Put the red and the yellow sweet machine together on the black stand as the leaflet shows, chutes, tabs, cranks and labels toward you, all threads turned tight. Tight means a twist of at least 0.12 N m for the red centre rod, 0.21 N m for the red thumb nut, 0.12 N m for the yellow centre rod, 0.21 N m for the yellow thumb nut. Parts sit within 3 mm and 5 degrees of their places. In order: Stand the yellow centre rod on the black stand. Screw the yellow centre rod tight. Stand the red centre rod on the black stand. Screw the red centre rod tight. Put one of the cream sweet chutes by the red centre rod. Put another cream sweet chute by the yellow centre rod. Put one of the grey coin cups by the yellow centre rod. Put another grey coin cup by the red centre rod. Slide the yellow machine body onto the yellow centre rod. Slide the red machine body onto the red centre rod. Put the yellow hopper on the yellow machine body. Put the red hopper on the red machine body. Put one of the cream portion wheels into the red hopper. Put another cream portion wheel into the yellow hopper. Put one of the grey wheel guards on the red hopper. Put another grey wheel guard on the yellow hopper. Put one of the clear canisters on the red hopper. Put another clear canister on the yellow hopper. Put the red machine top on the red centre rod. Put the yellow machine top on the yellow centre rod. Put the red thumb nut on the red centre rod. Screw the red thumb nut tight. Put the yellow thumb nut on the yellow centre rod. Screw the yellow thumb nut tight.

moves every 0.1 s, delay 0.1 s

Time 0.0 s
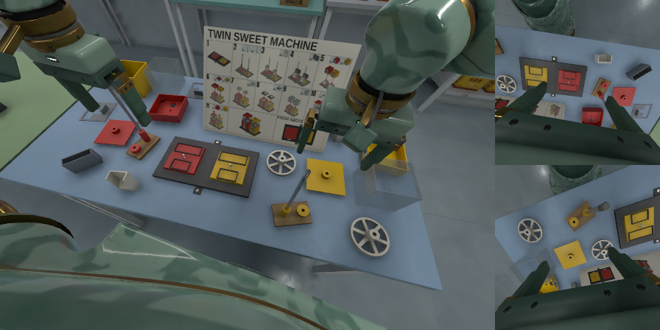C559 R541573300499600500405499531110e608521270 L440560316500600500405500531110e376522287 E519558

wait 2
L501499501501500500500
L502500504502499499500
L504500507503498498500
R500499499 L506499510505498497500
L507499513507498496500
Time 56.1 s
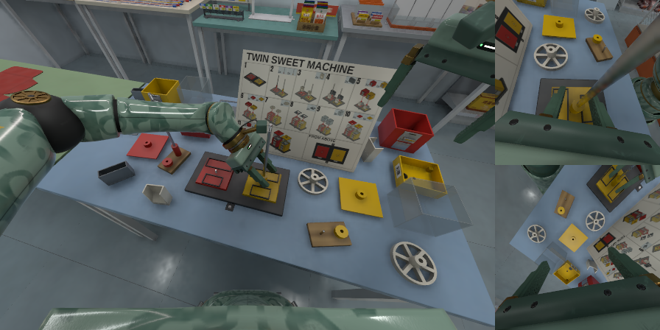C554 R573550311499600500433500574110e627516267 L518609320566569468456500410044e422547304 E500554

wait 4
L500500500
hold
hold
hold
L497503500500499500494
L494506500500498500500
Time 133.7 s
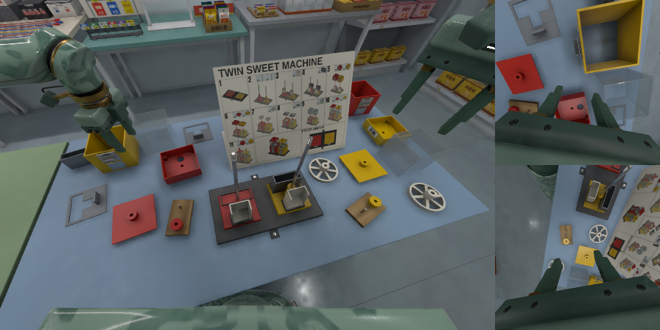C554 R574551311499600499430500571060e628514266 L413592340497600501501499600051e381523277 E500554

L433496510499479509496
L433498510499479509500
L434503509498480508500
L443516508498483507500
L456529506498486505500
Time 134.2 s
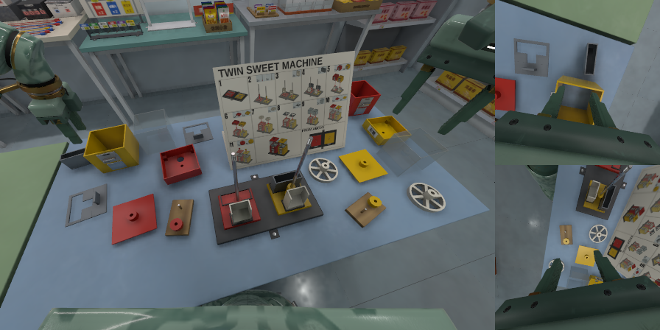C554 R574551311499600499430500571060e628514266 L377592344485599495464499593047e380524276 E500554

L475531503499492503500
L490526501500497502497
L497515500
hold
hold
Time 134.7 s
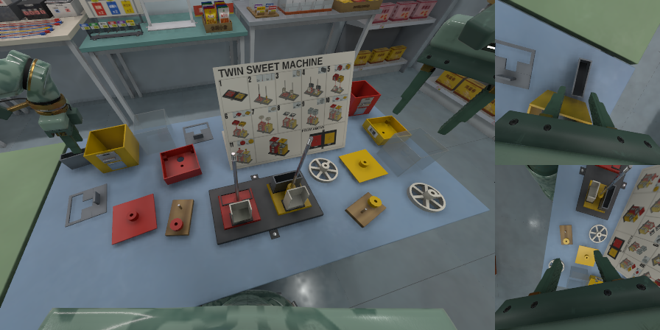C554 R574551311499600499430500571060e628514266 L368605346482598491454499589044e383532281 E500554

hold
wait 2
L499508501e503502503
L498517501e505506507
L498522501e504512504
L499522501e504513504
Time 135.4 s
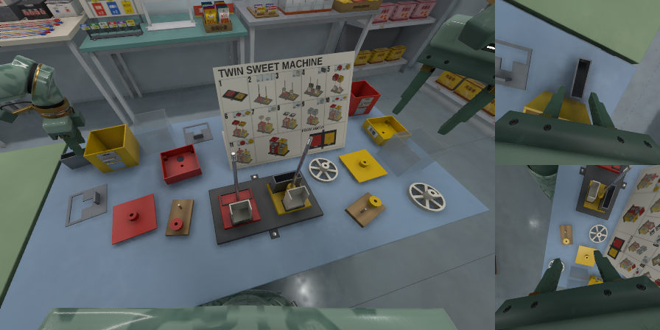C554 R574551312499600499430500571060e628514266 L367609346482598492454499589044e384533282 E500554

L500517500
L500511500
L500506499
hold
hold
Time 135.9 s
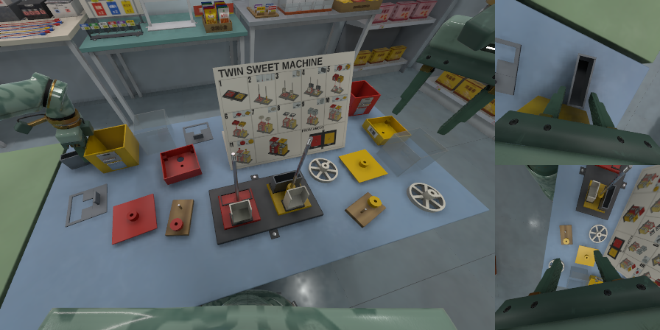C554 R574551312499600499430500571060e628514266 L367617347482598491454499589044e385538284 E500554

L500499500500500500460
L500499500500500500460
L500500500500500500470
hold
hold
hold
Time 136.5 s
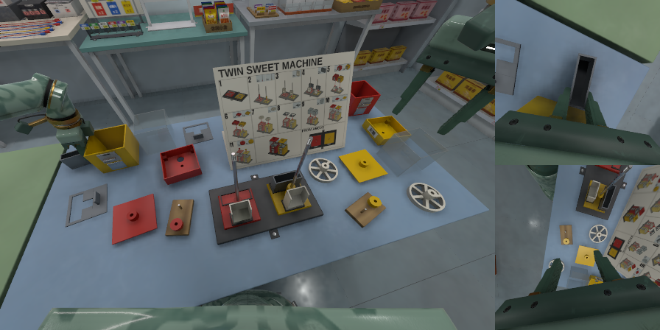C554 R574551312499600499430500571060e628514266 L367617347482598491454499589026e385538284 E500554

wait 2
L500487499
L500471499
L499454499
L501443498500502500500
L512441494500511500500
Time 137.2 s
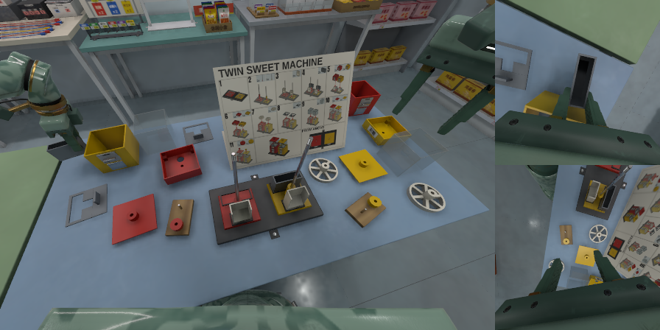C554 R574551312499600499430500571060e628514266 L367603346482598492455499589026e383532282 E500554

L526448490500522500500e487475479
L540469487500534500500
L550490484499542500500
L555502482499546500500
L557507482500547500500
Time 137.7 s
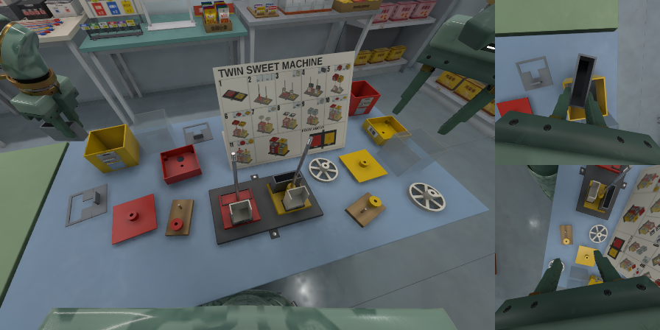C554 R574551311499600499430500571060e628514266 L389586340480598506519498598026e376521269 E500554

L558508482500547499500
L559508482500547499500
L559509481500547499500
L559509481499547499500e504498508
L559509481499547499500e508495513
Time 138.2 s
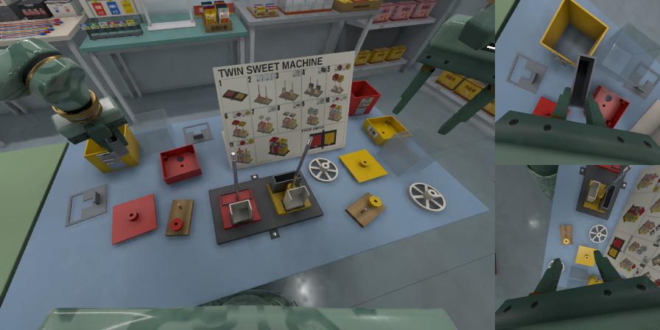C554 R574551312499600499430500571060e628514266 L418590331489597520583498556026e375522268 E500554

L559509480500547499500e511496517
L560509480500547499500e514498519
L559508480500547499500e519499523
L559508479500547500500e523498526
L559508478500548500500e527498528
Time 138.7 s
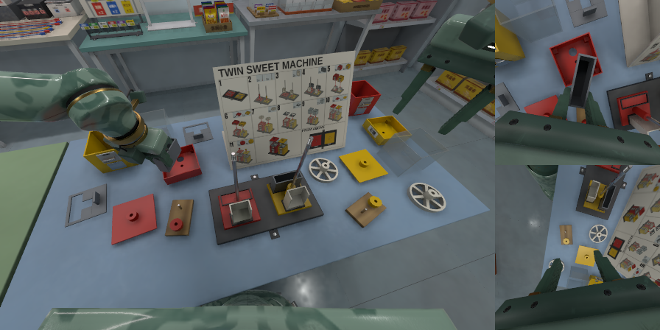C554 R574551311499600499430500571060e628514266 L450594321507597522596499472026e383519278 E500554

L559509478499548499500e532498529
L558510478499547499500
L555515479500544499500
L549521481500539499500
L532524488500525499500
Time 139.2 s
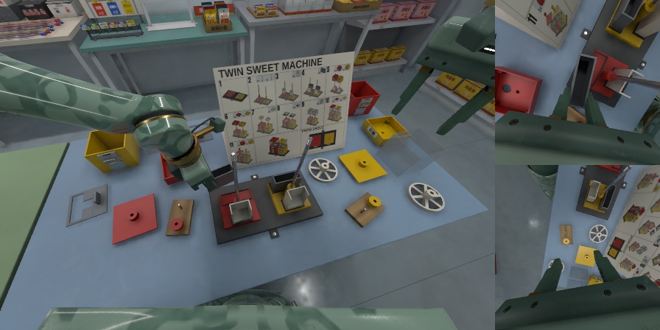C554 R574551312499600499430500571060e628514266 L480601311520597510542501409026e401520294 E500554

L514523494500510499500
L503515497500503499500
L501505499
hold
hold
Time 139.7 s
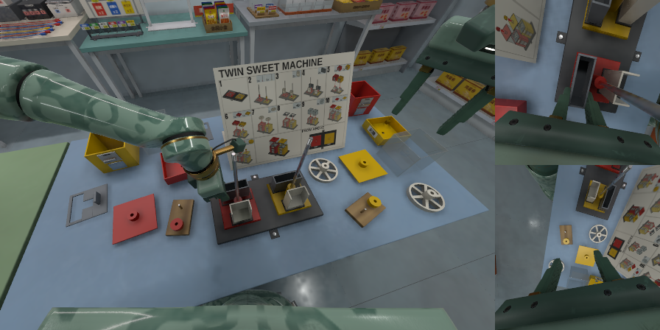C554 R574551312499600499430500571060e628514266 L486609309522597507527501404026e409525300 E500554

hold
L502500499
L504501498500501500500
L504502499
L501503500
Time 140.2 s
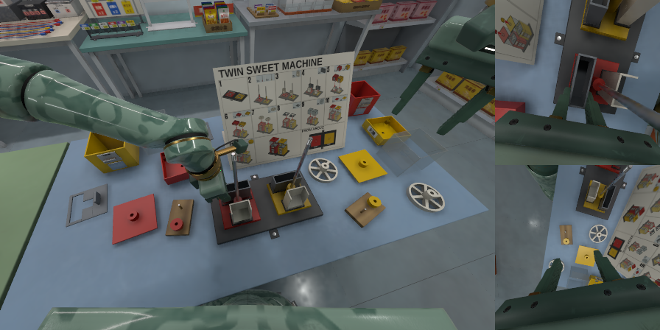C554 R574551312499600499430500571060e628514266 L488610308522597506526501404026e410526300 E500554

L500504499
L500504499
L500504499
L500504499
L500505499
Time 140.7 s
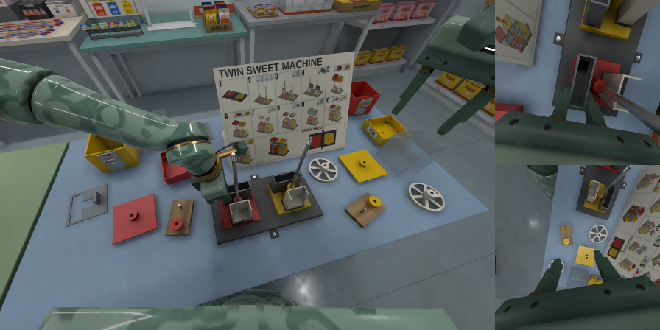C554 R574551312499600499430500571060e628514266 L488611308523597507526501404026e410527301 E500554

L500499500
hold
hold
hold
hold
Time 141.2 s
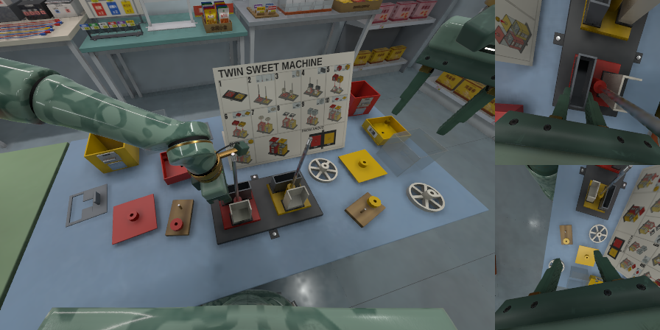C554 R574551312499600499430500571060e628514266 L488611308522597506526501404026e411527301 E500554

hold
L499499499
L498498498500500501500
L498498498500500502500
L499500499
L500503500
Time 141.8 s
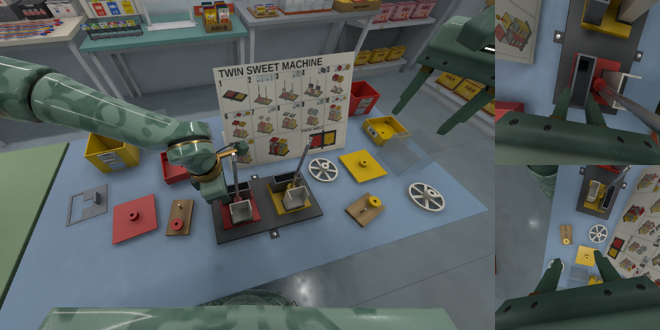C554 R574551312499600499430500571060e628514266 L487611308520598506526501404026e411526301 E500554

L500504500
L500503499
hold
L500500500
L500500500
hold
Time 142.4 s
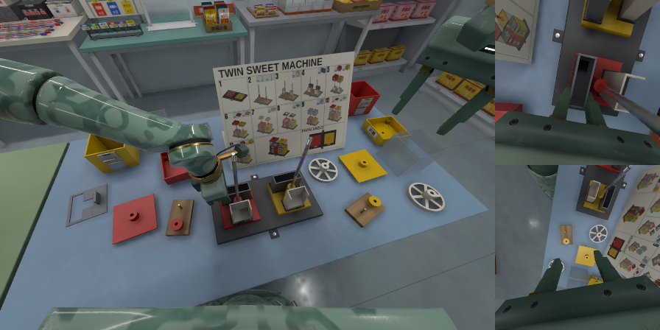C554 R574551312499600499430500571060e628514266 L487613308520598506526501403026e411527301 E500554

L500500500500500500511
hold
L500494499
L500481499
L492471502500496500500
L476466508501489499500
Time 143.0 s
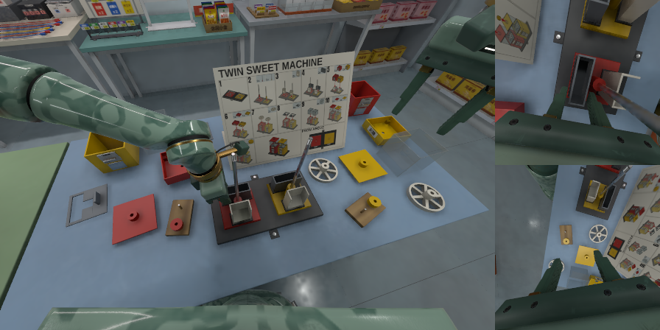C554 R574551312499600499430500571060e628514266 L487609308520598506526501403037e411525300 E500554

L459470514501482498496
L446481518501476497500
L439489521502473497500
L437493522502472497500e456504458
L437493523502471497496e463505458
